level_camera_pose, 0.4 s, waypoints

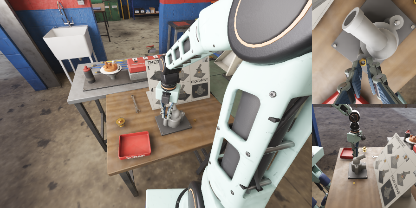R 53 496 417, 0 100 0, 95 -1 -31, 12. Base. Camera 1459, 0 71 71, 100 0 0
R513624354500600500595499469012 B500500500

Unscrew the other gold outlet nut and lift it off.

R513620354500600500596500472000
